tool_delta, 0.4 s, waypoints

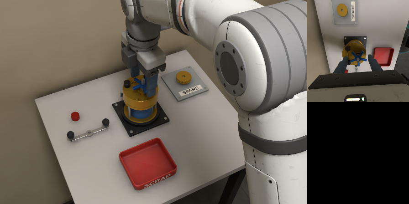R -6 624 579, 1 100 0, 53 0 -85, 62. Camera 763, 2 77 64, 100 -3 0

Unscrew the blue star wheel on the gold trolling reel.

R500501500500500500482
